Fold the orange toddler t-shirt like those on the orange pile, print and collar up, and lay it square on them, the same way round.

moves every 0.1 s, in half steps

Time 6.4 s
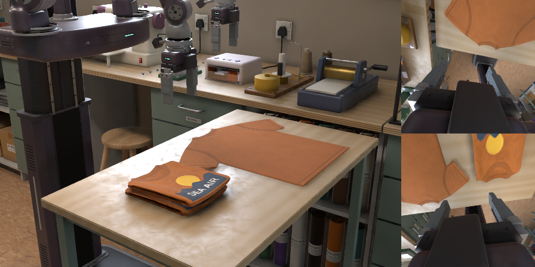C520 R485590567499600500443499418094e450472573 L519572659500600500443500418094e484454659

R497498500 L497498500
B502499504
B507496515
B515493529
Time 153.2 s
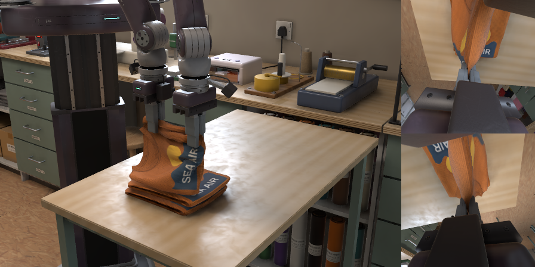C520 R471601535500600500433500425009e434488556 L498601511500600500566500575009e484484547

R494494497500504500500 L491488492500504500500
R494494497500506500500 L491490492500506500500
R494494497500506500500 L488492492500506500500
R493494496500506500500 L487494490500506500500
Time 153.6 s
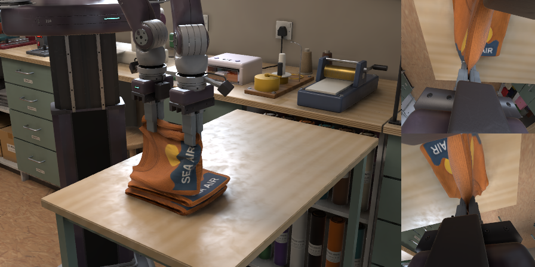C520 R470600534500600500430500428009e434487556 L496599509500600500569500572009e483484547

R493494496500508500500 L486494489500508500500
R494496494500510500500 L484494488500510500500
R494496494500510500500 L486496486499510499500
R494494494500510500500 L486496486499510499500
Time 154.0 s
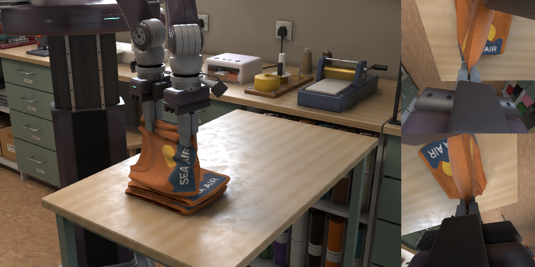C520 R469600533500600500425500434009e433486555 L494598506501600500575500567009e481485546

R494494494500510500500 L483496486499510501500
R494494494500510500500 L483496486499510501500
R496496496500510500500 L486496486500510500500
R496496496500510500500 L487498488500510500500
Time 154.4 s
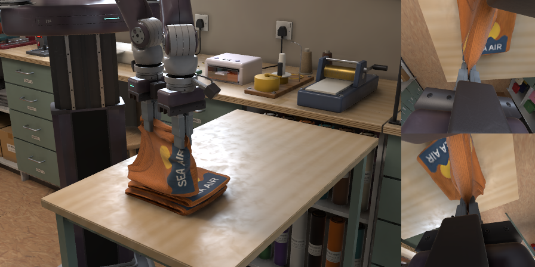C520 R469599531500600501420500439009e433486554 L491598502500600500579500561009e479486545

R496496496500510500500 L487498490500510500500
R496496496499508499500 L488498492500508500500
hold
hold
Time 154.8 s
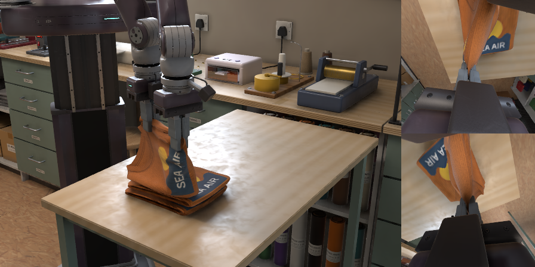C520 R468599530500600500418500443009e432486554 L489598501500600500582500557009e478487544

L499496501
hold
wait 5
R494494500 L496496499
R493492496 L494494497
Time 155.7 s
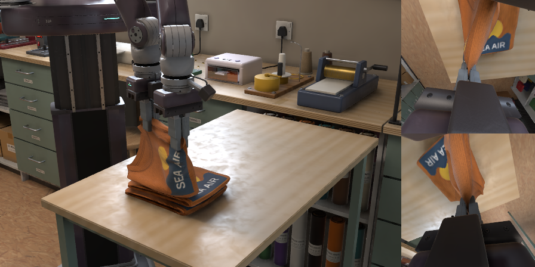C520 R468598530500600500418500443009e432485554 L489598501500600500582500557009e478487544

R490490493501498501500 L493494496499498499500
R488488492 L493492493
R490486490500498500500 L491492492500498500500
R488486489 L490492490501498499500
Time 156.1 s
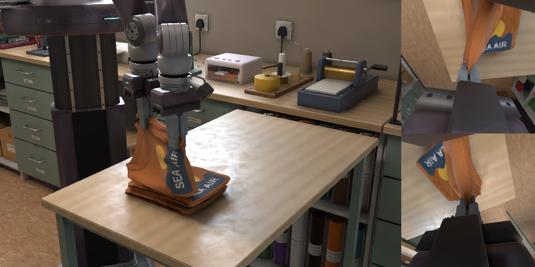C520 R467596528500600500419500441009e431484552 L488597498500600500581500559009e477487544

R486488489500498500500 L488494489
R484490488 L487494488500498500500
R486490486500498500500 L487496488
R485492483 L487498488499498499500
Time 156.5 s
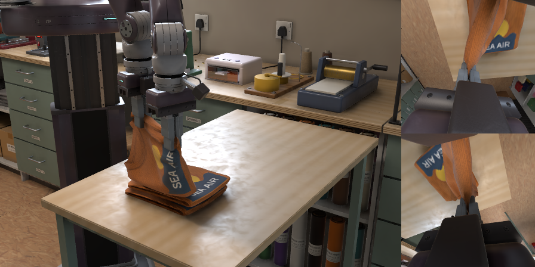C520 R464594524500600501420500440009e429482551 L486596495500600500580500560009e475489543

R484494482 L486500486499498499500
R484494482 L484498482
R483494481 L484498482
R483494481500498500500 L483500483500498500500
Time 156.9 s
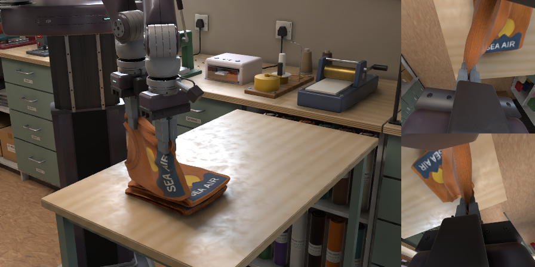C520 R461593520500600501420500440009e427481548 L483597491501600500580499561009e473492542

R484494482 L484500482
R485496483 L485502483
R485498483 L486502486
R484498485 L486502486
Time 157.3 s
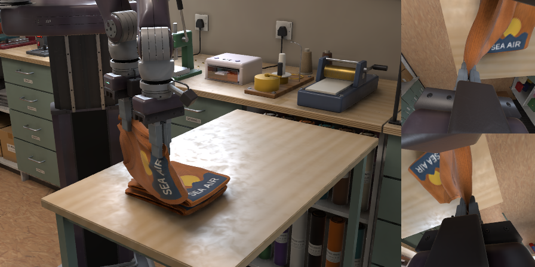C520 R458593516500600501421501439009e425481545 L480597487501600500579499561009e471496542

R486498486 L487502488
R487498488497500500500 L487504488
R488498489 L488504489
R490498490500500500500 L490502490
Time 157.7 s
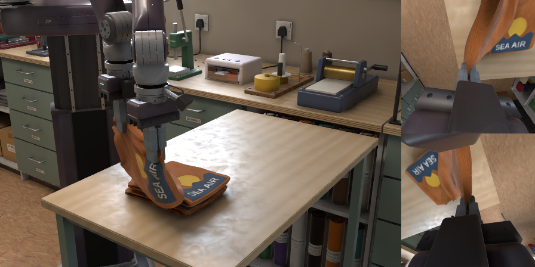C520 R456593513500600500421500439009e423481544 L478598484501600500579499561009e469501541

R491498492 L491502492
R493498493 L491504495
R494498497
hold
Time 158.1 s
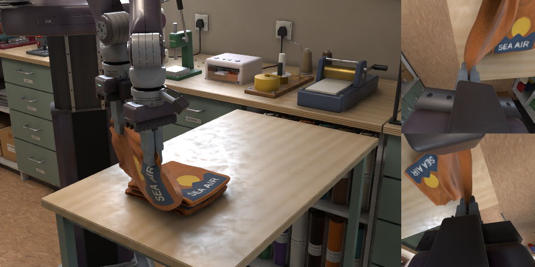C520 R455593511500600501421500439009e423482542 L476599483501600500579499561009e468504541

hold
R499498501
hold
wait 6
R500498506 L502500504
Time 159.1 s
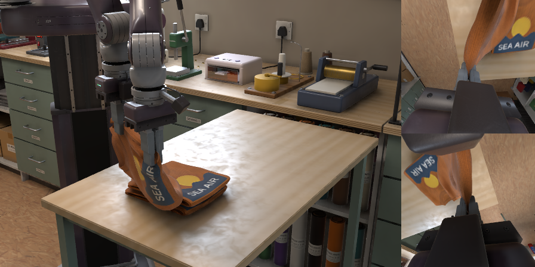C520 R455593511500600501421500439009e422482542 L477599483501600500579499561009e468504541

R503498508 L503502508
R504498510 L504502510
R504498510 L503502511
R506498511 L505502513
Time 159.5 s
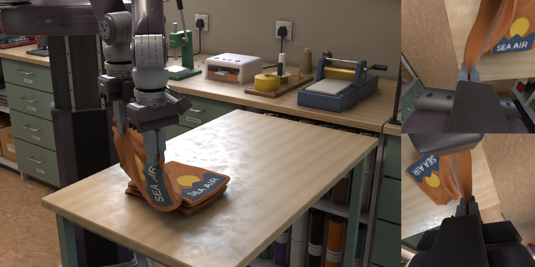C520 R456593513500600500421500439009e423482543 L478600484501600500579500561009e469503541

R506498511499498499500 L506500511499498501500
R506498514 L506500514
R506498514 L507500515
R507500513 L509500517
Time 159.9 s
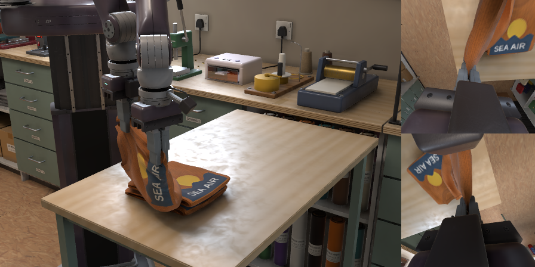C520 R458593515500600500421500438009e424481545 L479601487500600500579500562009e470500541

R507500513500500500500 L510498515
R506500514500498500500 L510496515500498500500
R505500515500494500500 L510496518500494500500
R505500515500494500500 L512494520500494500500
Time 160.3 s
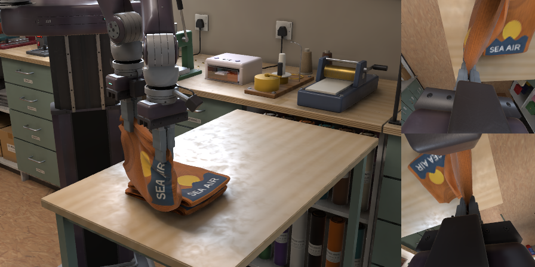C520 R459594517500600500423500437009e426482546 L482601490500600500577501563009e472497542

R505500515500494500500 L513492518500494500500
R505502515500494500500 L513494518500494500500
R507502515500494500500 L512496520501494499500
R509502517500494500500 L513496521501494499500
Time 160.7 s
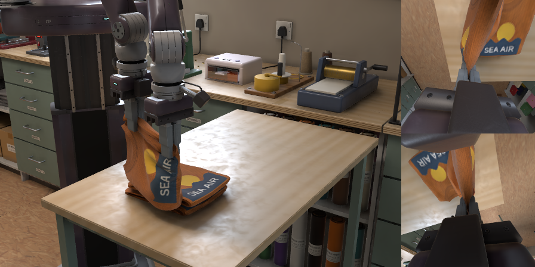C520 R461595521500600500426500433009e427482548 L485600494500600500574500567009e474493543

R508502518 L513496521500496500500
R508504518501496499500 L513496521500496500500
R509504520500496497500 L513496521500496500500
R509504520499496499500 L513496521500496500500
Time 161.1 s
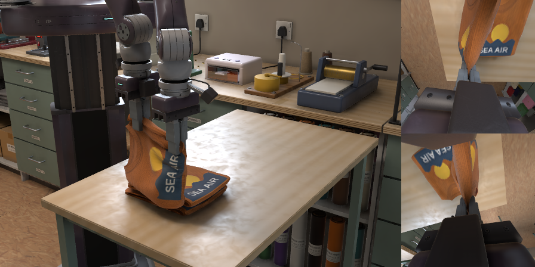C520 R463596525501600500428500431009e429483550 L488599498500600500572501570009e477490544

R510504518500496500500 L515498522500496500500
R510504518500496500500 L513498521500496500500
R509504520500496500500 L513498521501496499500
R509506520500496500500 L513500521
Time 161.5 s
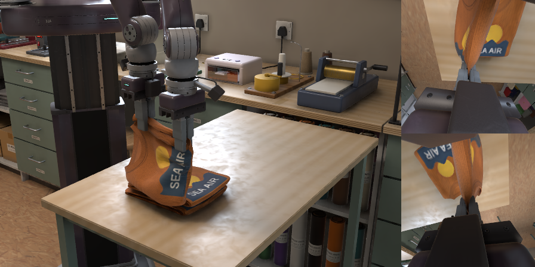C520 R466597528500600500430500428009e430484552 L492600503500600500570500572009e479488545

R509508520 L512502522500496500500
R509508520500496500500 L513504524
R509508520 L515504522500498500500
R510508518500496500500 L512504520500496500500
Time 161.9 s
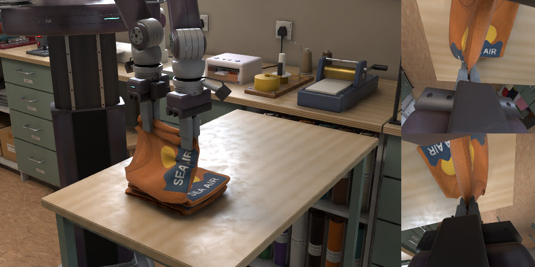C520 R468600532500600500432500427009e433486554 L495601507499600500568500573009e482486546

R510508518 L512504520
R509508517501498499500 L512506520
R507508515501496499500 L510506518500496497500
R507510515 L509508517
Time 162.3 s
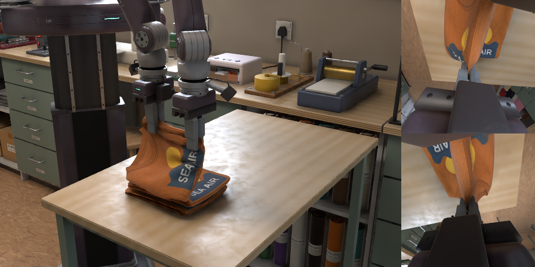C520 R471602536500600500434500425009e434488556 L498603511500600500566500575009e484486547

R506510514499496499500 L509508517500496500500
R506510514 L509508517
R506510514500498500500 L509508517500498500500
R505510513500498500500 L507510515500498500500
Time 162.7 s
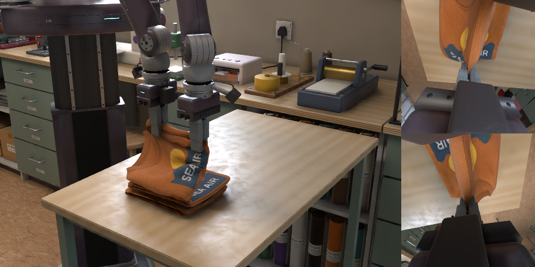C520 R473605538500600500435500424009e436490558 L500605515500600500565500576009e486487548

R503510511500496500500 L506510514500496500500
R504510510 L505510513
R504510510 L506510511
R504508510500498500500 L506508511499498499500
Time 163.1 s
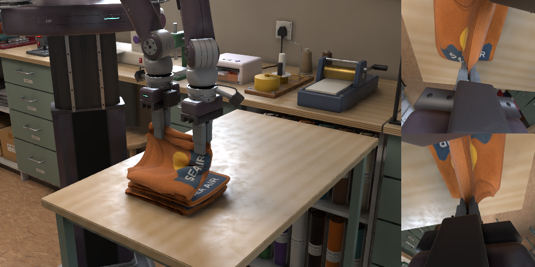C520 R474607540500600500436500423009e437493559 L502608517500600500564500577009e488489548

R502508510 L504508510
R500506508500498497500 L503508508500498500500
R502506507500498497500 L503506508
R500502503500498500500 L500502506500498500500
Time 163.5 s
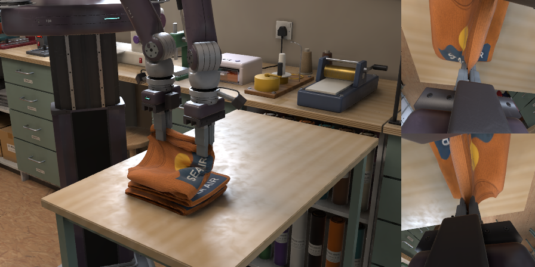C520 R475609542500600500437500422009e438495560 L503610519500600500563500578009e489490549

hold
hold
R497498503
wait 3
R499502501 L500500503
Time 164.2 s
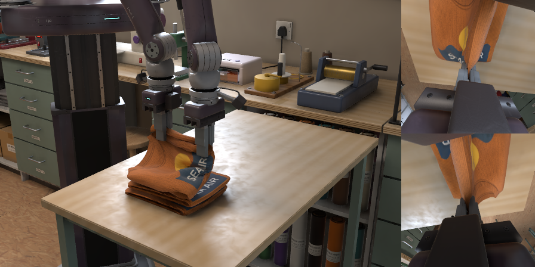C520 R475609542500600500437500422009e438495560 L503610519500600500563500578009e489490549

R502506504500498500500 L503504506
R502508507 L503506508500498500500
R500508508 L503506508
R502510507500498500500 L504508510501498499500
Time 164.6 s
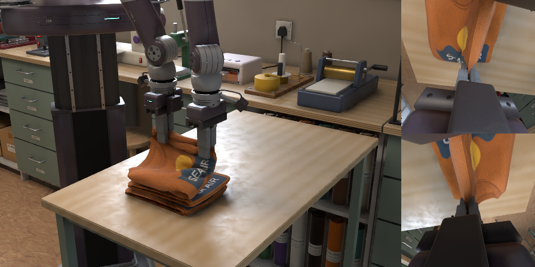C520 R476611543500600500438500422009e438497561 L504612520500600500562500579009e491491549

R502512507 L504510510
R503514508499496499500 L504510510499498499500
R503514508 L504512510499498499500
R503514508 L504512510500496500500
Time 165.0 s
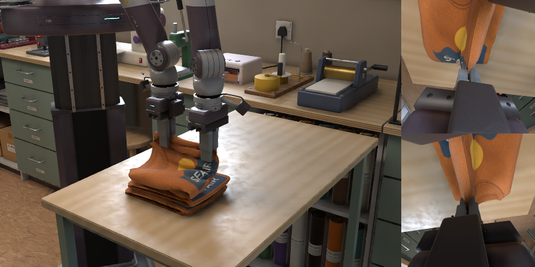C520 R477615544500600499440500420009e439500562 L506615522500600500561500580009e492494549

R503514508501498499500 L504512510
R502516507501496499500 L504512510500498500500
R502516507 L503514508
R503514506500498500500 L503514508500498500500
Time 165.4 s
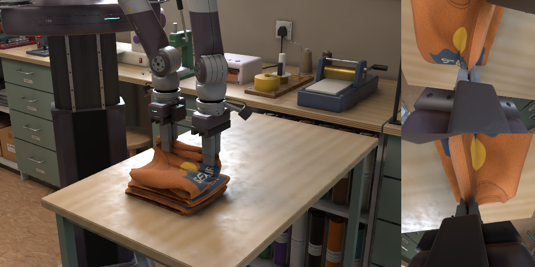C520 R478618545500600500441500419009e440504562 L507618524500600500560500580009e493496550

R500516506500498500500 L503514508500496500500
R500516506499496499500 L503512508
R500514506 L503512508500498497500
R500512506500498500500 L502510507500498497500
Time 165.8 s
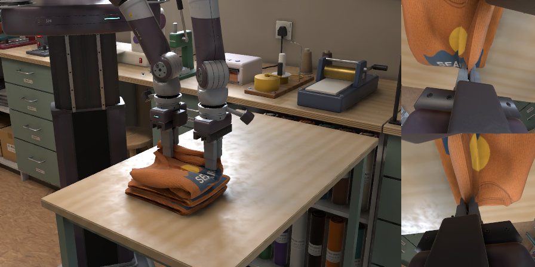C520 R478622546500600500442500418009e440508563 L508622526500600500558499581009e494499550

R499510504 L500510506500498500500
R499508504500498500500 L500508506
R499508504 L502506504500498500500
hold
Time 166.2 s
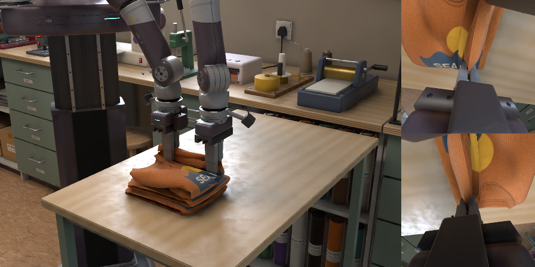C520 R479625547500600500443500418009e440511563 L509624526500600500557500582009e495501550

hold
hold
hold
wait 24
R499498504500500500510 L499498504500500500510
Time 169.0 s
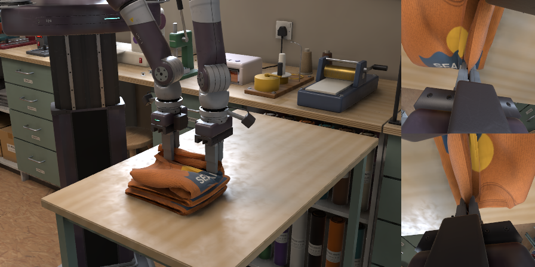C520 R479625547500600500443500418012e440511564 L509624526500600500557500582010e495502550

R500498506500500500515 L500498506500500500516
R502498507 L502498507
R503498508500500500506 L502498507499502499506
R503498508 L503498508
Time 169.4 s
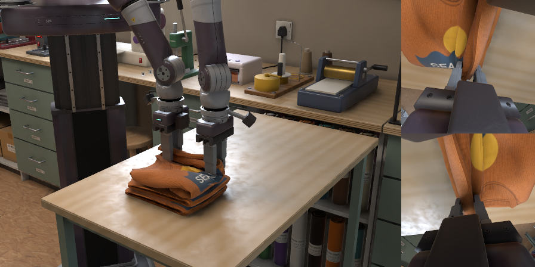C520 R480625548500600500443500418030e440511564 L509624527500600500558500582031e496501551

R502498507 L503498508500500500500
R502498507 L503498508
R503498508 L503498508
R504498510 L503498508
